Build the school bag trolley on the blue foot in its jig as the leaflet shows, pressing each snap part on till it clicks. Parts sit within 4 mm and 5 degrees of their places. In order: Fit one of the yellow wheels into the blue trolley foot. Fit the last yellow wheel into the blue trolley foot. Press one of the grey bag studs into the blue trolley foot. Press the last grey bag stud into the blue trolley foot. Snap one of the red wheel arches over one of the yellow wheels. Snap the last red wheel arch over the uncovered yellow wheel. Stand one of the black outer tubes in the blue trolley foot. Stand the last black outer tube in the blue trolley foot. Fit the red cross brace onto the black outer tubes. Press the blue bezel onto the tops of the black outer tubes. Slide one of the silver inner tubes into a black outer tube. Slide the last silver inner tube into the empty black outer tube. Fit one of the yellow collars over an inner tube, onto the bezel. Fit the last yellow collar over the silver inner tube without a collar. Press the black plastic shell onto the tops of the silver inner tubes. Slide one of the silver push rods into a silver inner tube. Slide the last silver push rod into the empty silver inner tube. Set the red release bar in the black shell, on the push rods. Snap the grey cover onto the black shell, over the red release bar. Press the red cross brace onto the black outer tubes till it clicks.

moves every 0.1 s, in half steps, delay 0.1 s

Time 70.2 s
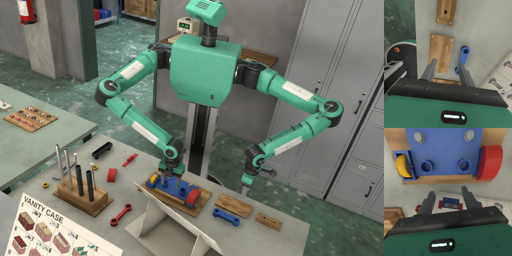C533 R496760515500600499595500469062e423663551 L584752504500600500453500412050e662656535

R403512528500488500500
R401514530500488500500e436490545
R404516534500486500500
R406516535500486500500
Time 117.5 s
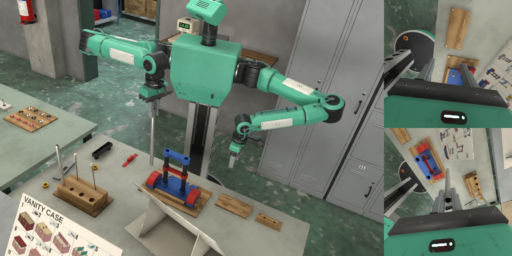C533 R479661509499600500432499427015e406615569 L570730528498600501454500411060e659649533

R595468527 L498498502
R593470532
R594474537
R590480540
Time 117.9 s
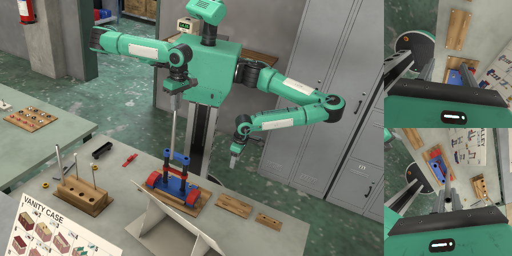C533 R500654515499600500432499427015e418609562 L570730528499600501454500411060e660649534

R571494535500500500500e548482483
R550506527
R523508517
R503502508
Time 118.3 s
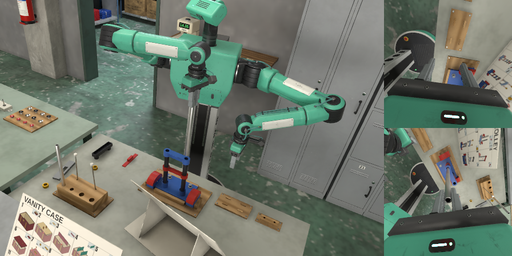C533 R515654521499600500432499427015e429605558 L571730528499600501454500411060e660649533

hold
hold
hold
hold
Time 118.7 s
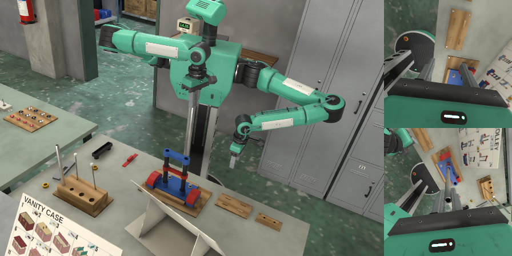C533 R515654521499600500432500427015e429605558 L570730528499600501454500411060e660649533

hold
R494498503 L496498503
hold
hold
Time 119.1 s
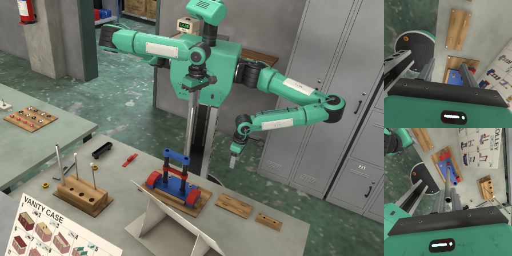C533 R514654521499600500432499427015e429605558 L570730528499600501454500411060e660649533

hold
R501498504
R499506504
R496518503
R496524501
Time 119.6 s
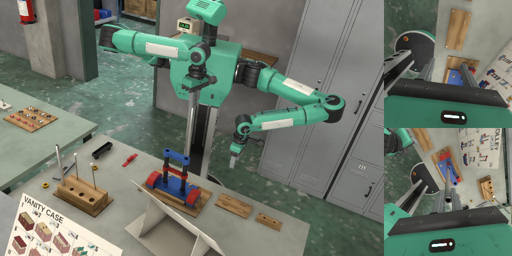C533 R515655521499600500432499427015e429605558 L570730528499600501454500411060e660649533

R496520501
R498514502
hold
hold
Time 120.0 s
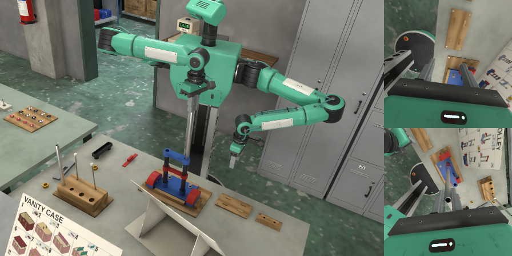C533 R514660521499600500432500427015e428608557 L570730528499600501454500411060e660649533

hold
R499520504
R499542504
R499554504
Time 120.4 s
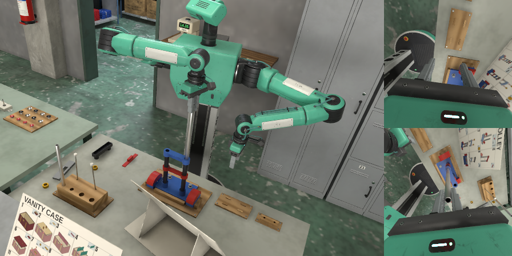C533 R514662521499600500432499427015e428609557 L570730528499600501454500411060e660649533

R498560502
R498574502
R499588504
R499598504e500544484
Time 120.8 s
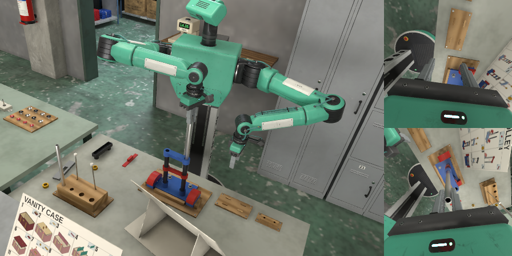C533 R514676521499600500432500427015e427616554 L570730528499600501454500411060e660649533

R498598502
R498596502
R499594504
R499584504
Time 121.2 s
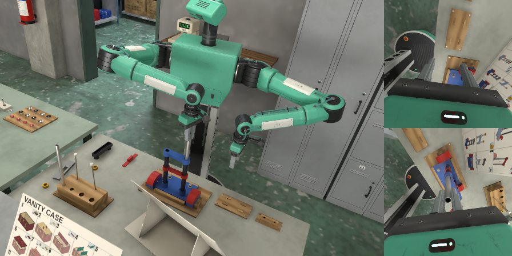C533 R514698521499600500432500427015e427626550 L570730528499600501454500411060e660649533

R499570504
R498548502
R498528502
R498512502
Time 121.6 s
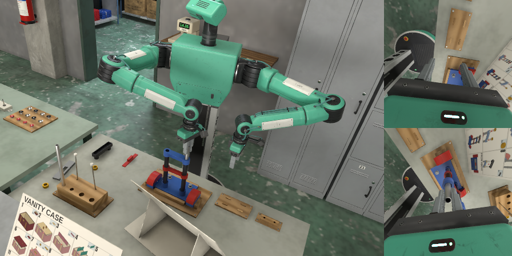C533 R514714521500600500432500427015e428635548 L570730528499600501454500411060e660649533

hold
hold
hold
R498500502500500500517
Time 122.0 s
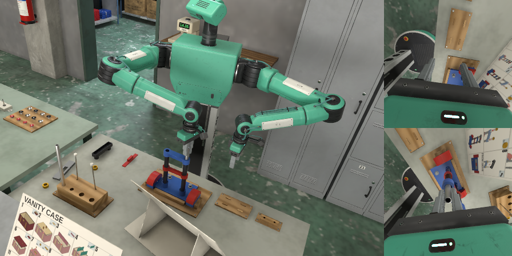C533 R514715521500600500432500427015e429636548 L570730528499600501454500411060e660649533

R498494502
R499466504
R492434503498500500504
R468424502
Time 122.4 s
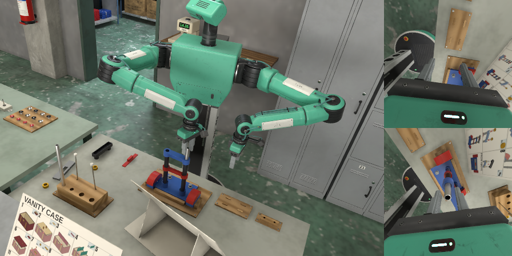C533 R514711521499600500432500427036e428634548 L570730528499600501454500411060e660649533

R442434502e450462533
R415454500
R399472498
R393486499
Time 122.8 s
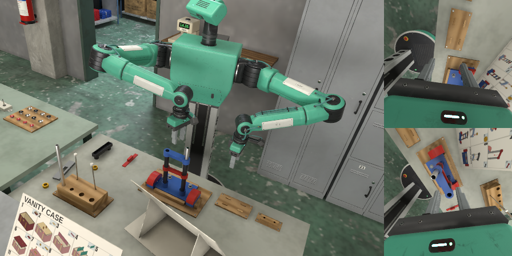C533 R500698521499600499432499427036e418626556 L570730528499600501454500411060e660649533

R395494498
R397498498
R395500498e438506559
R393502499e442506561
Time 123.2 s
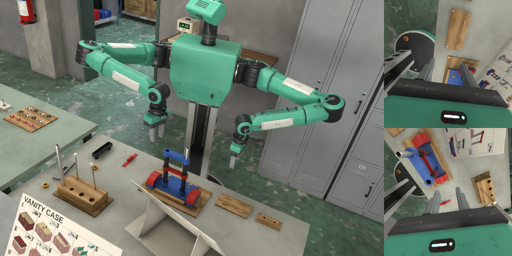C533 R477697520500600499432499427036e401628568 L570730528499600501454500411060e660649533

R395502500e446514560
R395504500e453514557
R397506498e457514556
R395506496500500500500e463514554
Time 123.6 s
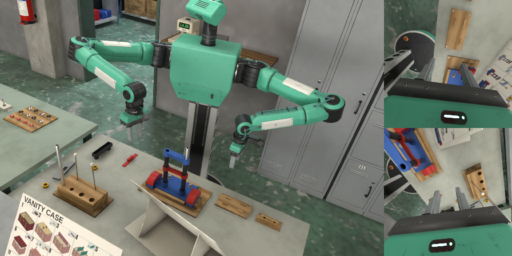C533 R454698519499600500432499427036e389630582 L570730528499600501454500411060e660649533

R395508498e467516551
R397508498e470516549
R397508498e477512541
R395508498
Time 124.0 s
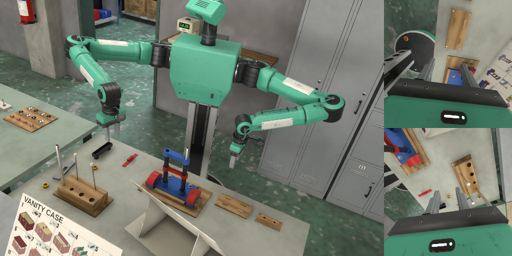C533 R430700518500600500432500427036e381633595 L570730528499600501454500411060e660648533

R397508498
R397508498
R397508498
R399512500
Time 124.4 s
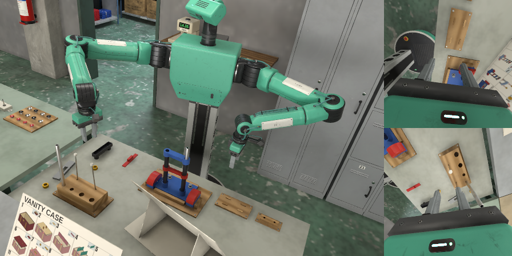C533 R407702517500600500432500427036e376636604 L570730528499600501454500411060e660649533

R397514498e494504517
R399514498
R403514497
R421522499
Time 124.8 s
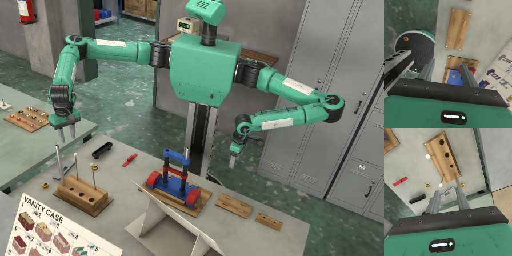C533 R384706516500600500432500427036e375638609 L570730528499600501454500411060e660649533

R445524499
R472514502
hold
hold
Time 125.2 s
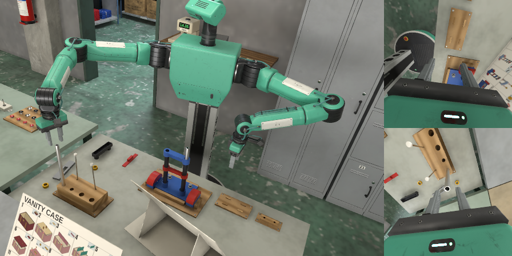C533 R374710516500600500432500427036e374641609 L570730528499600501454500411060e660649533

R504498501
hold
hold
R502498502
R504498501
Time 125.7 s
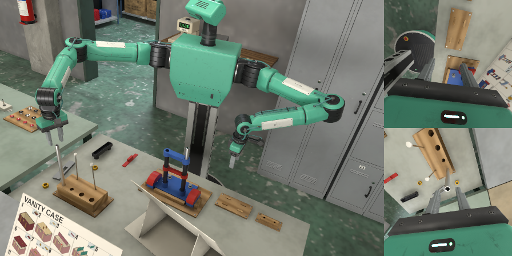C533 R374710516499600500432500427036e374641609 L570730528499600501454500411060e660649533

hold
hold
hold
R502524502
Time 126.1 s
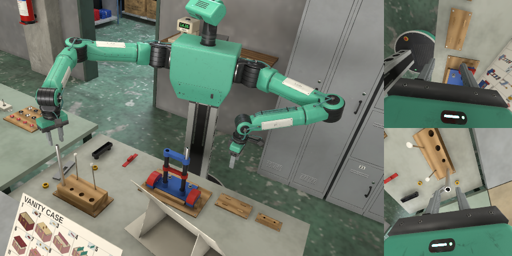C533 R374710516499600500432499427036e374641609 L570730528499600501454500411060e660649533

R504550501500498500500
R502550502
R500536502
R500518502
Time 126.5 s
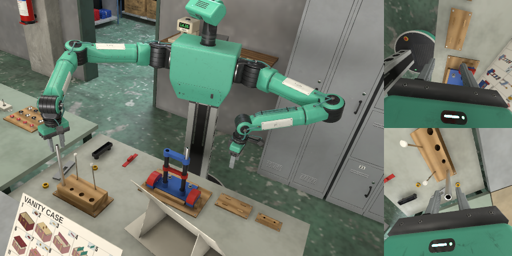C533 R375719516500600500433500426036e374644608 L570730528499600501454500411060e660649533

hold
R502498502
R502498502500500500464
hold
hold
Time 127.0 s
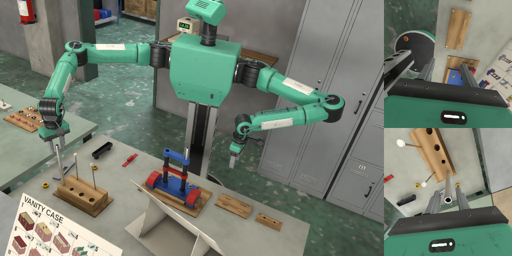C533 R375721516500600500433500426035e375645607 L570730528499600501454500411060e660649533

hold
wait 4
R501496504
hold
hold
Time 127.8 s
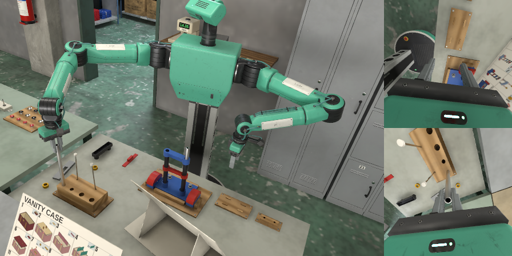C533 R375721516500600500433500426015e374645607 L570730528499600501454500411060e660649533

hold
R502468502
R502438502
R502424502e502472500
R508422503e502470502
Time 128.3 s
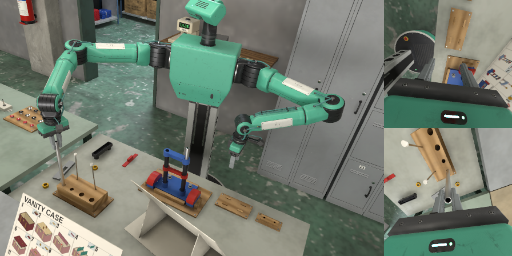C533 R375715516500600500433500426015e374643608 L570730528499600501454500411060e660649533

R531422506e502472502
R558424508e503472504
R576430512
R587440514
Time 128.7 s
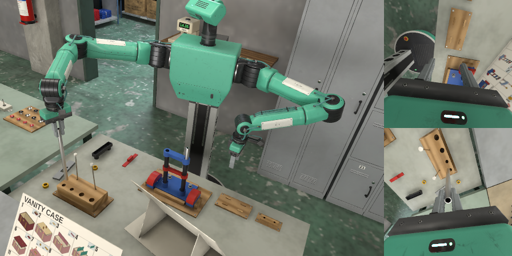C533 R381698517499600500433499426015e374636610 L570730528499600501454500411060e660649533

R591446516
R593450515
R595452513
R597452515e511472480
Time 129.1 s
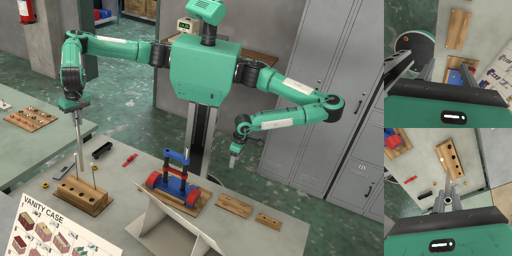C533 R400686520499600500433499426015e375632610 L570730528499600501454500411060e660649533

R595454515
R597454515
R595456515
R595456515
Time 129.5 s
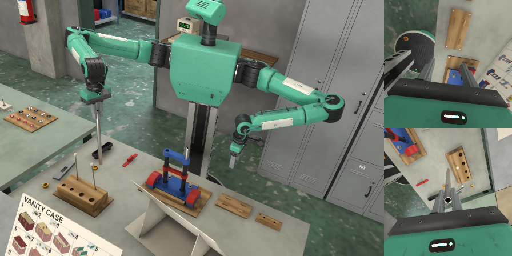C533 R421677523499600500433499426015e378626605 L570730528499600501454500411060e660649533

R595458515e525468462
R595458515e529462462
R597458517e534462457
R595460517e536464457
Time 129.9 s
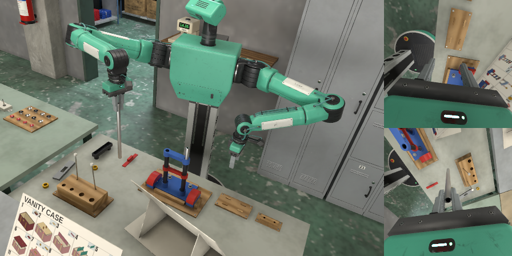C533 R442668525499600500433499426015e383619598 L570730528499600501454500411060e660649533

R597460517
R597462517
R597462517
R595466517
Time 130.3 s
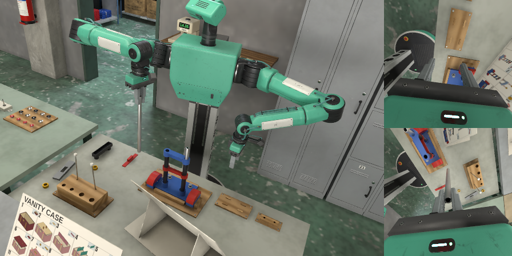C533 R463659529499600500433499426015e392611588 L570730528499600501454500411060e660649533

R599470517e558462454
R597476517e561462457
R581490513e551476463
R556504510e536490471
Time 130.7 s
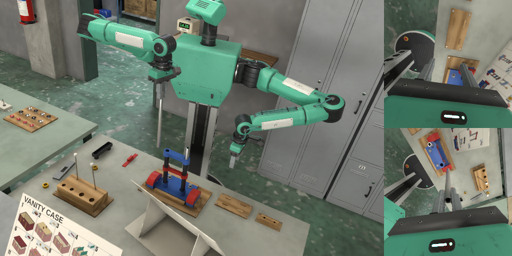C533 R482654531499600500433499426015e404602578 L570730528499600501454500411060e660649533

R527506508
hold
hold
hold
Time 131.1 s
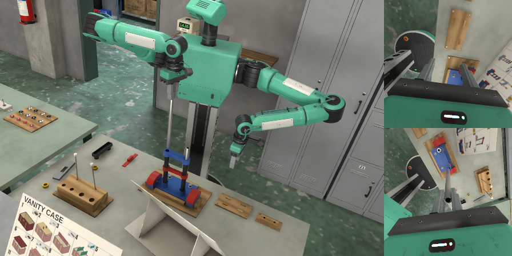C533 R493654533499600500433499426015e409601575 L570730528499600501454500411060e660649533

hold
hold
R498500502
R496500503
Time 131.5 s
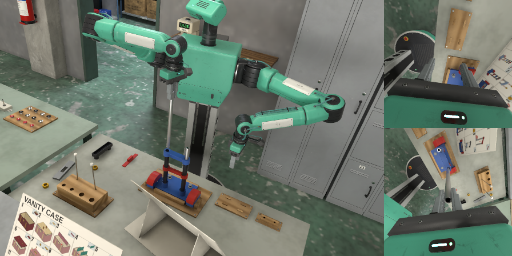C533 R493654533499600500433500426015e409601575 L570730528499600501454500411060e660649533

hold
hold
hold
R498510500
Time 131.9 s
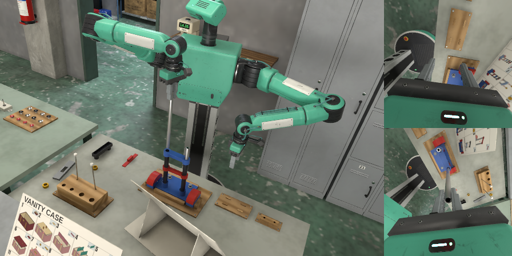C533 R492654533499600500433500426015e409601575 L570730528499600501454500411060e660649533

R498524500
R498526500
R498518502
R499508504
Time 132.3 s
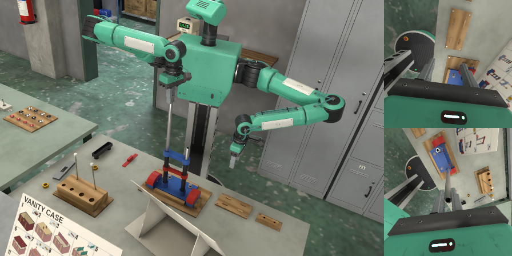C533 R492659532499600500433500426015e409603574 L570730528499600501454500411060e660649533

R499502504
hold
hold
R498520502
R498542502
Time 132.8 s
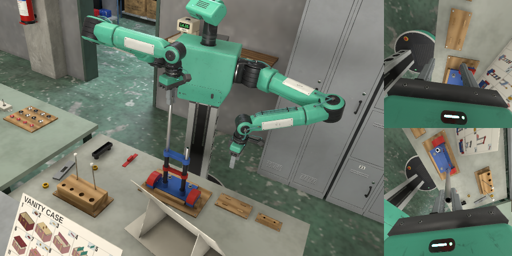C533 R492660533499600500433500426015e408603573 L570730528499600501454500411060e660649533

R498554502
R498560502
R499576504e498530484
R499588504
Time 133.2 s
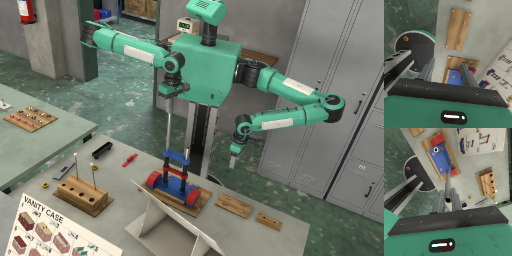C533 R492672532499600500433500426015e407609571 L570730528499600501454500411060e660649533

R499596504
R498596502
R498598502
R498594502e505546479
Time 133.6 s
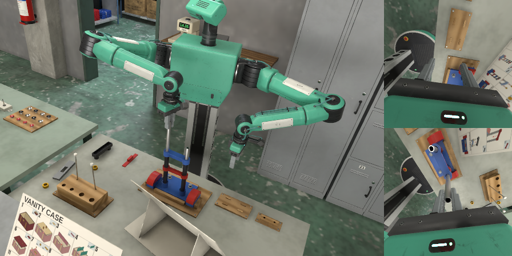C533 R492693533499600500433500426015e407618566 L570730528499600501454500411060e660649533

R498586502
R498570502
R498548502
R499530504
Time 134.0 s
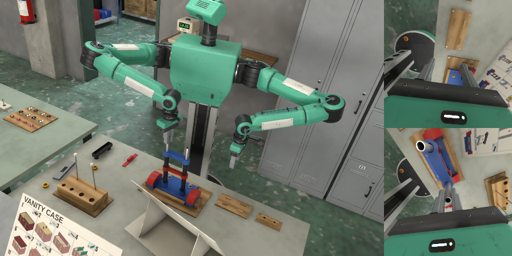C533 R492712533500600500433500426015e408628562 L570730528499600501454500411060e660649533

R499512504
hold
hold
hold
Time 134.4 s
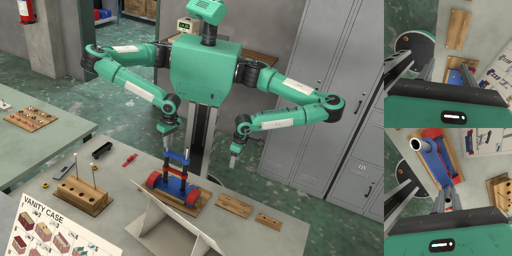C533 R492715533500600500433500426015e409630561 L570730528499600501454500411060e660649533

R498500502500500500517
R498494502
R500466502
R494438501500500500518
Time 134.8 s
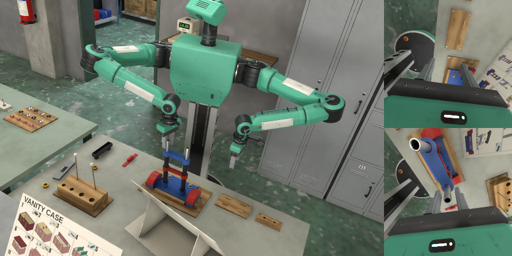C533 R492714533500600500433500426032e408630561 L570730528499600501454500411060e660649533

R467438498500504500500
R439456496500506500500e458478544
R417496497500506500500e448498550
R409530500500506500500
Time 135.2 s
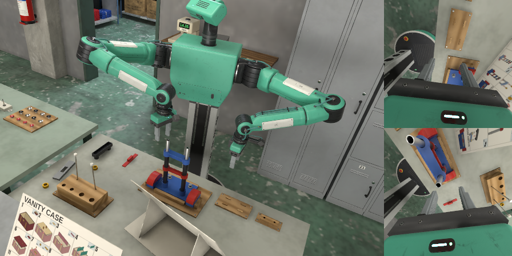C533 R483704532500600500431500428050e403624568 L570730528499600501454500411060e660649533

R408550507500506500500
R413556510500506500500
R419560513500506502500
R421562515500506502500e462530546
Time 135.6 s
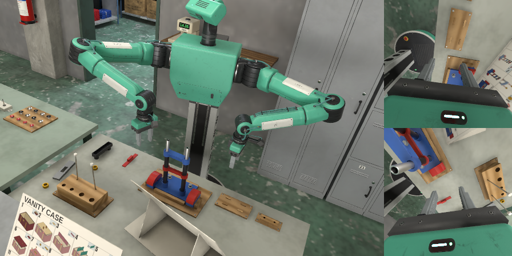C533 R464715532500600500427500431050e390631580 L570730528499600501454500411060e660649533

R422564519498506500500e464530549
R424564521498506500500e466532549
R423566525500506502500
R427566524500506500500
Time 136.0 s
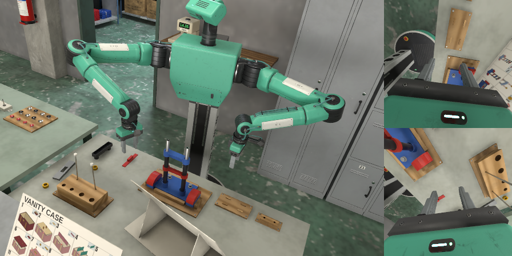C533 R447729536500600500424500435050e382638591 L570730528499600501454500411060e660649533

R427568526500506500500
R427568528500506502500
R428566532498506502500e482522543
R430566534498506500500e481534551 Le499496496
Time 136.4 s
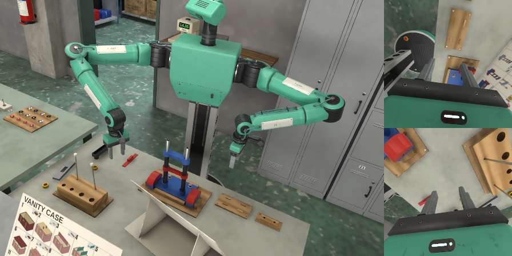C533 R430745542499600500421500438050e376645602 L570730528499600501454500411060e660649533

R430564536500506500500e482544557
R431566540500506500500e487540550
R431562540498506500500e491522540
R434562546500506500500e493520537
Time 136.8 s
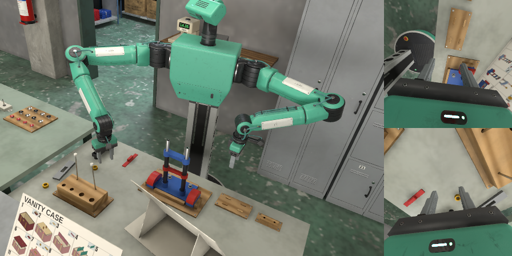C533 R415760550500600500419500442050e373653614 L570730528499600501454500411060e660648533

R434558550500506500500e493532549
R436554551498506502500
R446542548498506502500
R461526540
